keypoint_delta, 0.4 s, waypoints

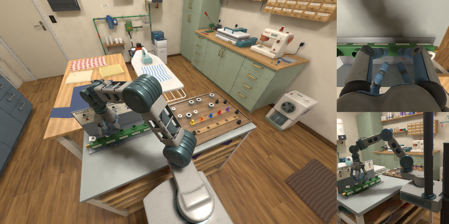R -327 590 431, 0 100 1, -93 0 36, 39, tips 0 -29 158, 28 0 157, 0 29 158, -28 0 157. Base. Head -23 46. Camera 704, 0 72 70, 100 0 0

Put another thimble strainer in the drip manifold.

R636502558505499497496499500t500499500i501500500m500500500r499500500 B500500500
